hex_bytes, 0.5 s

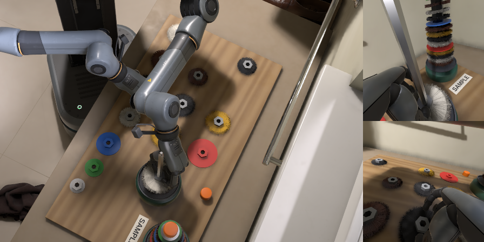R -14 1434 703, 22 92 33, 76 5 -65, 29, tips 17 15 108, 27 78 109, 6 43 75, -13 40 67. L 32 1365 391, -33 91 -25, -70 -5 71, 13, tips 18 -25 108, 25 -63 109, 6 -45 63, -14 -43 56. Base. Camera 1463, 6 92 38, 100 -7 0

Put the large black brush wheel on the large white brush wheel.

7BF7ED88B800800800E5B8018B37FF7F87498008008008008008008007F180381E800800800D8B7FF85582380D79382F800800800800800800800800800
